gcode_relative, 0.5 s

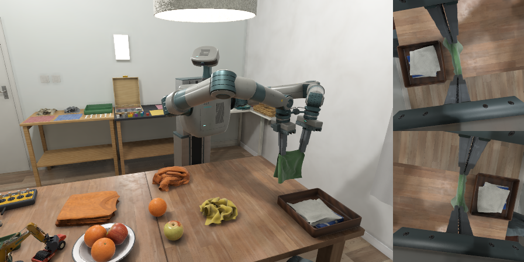R 520 149 231, 2 12 -99, 97 -23 0, 3. L 548 266 230, -3 -11 -99, -97 24 0, 3. Base. Camera 1240 -803 712, -81 50 -32, 52 85 0

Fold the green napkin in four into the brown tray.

T1 G91 G1 X15.5 Y-9.7 Z-28.8 A0.0 B0.0 C-0.5 S5.7
T2 G91 G1 X18.6 Y-10.6 Z-27.3 A-0.1 B0.1 C-0.5 S4.3
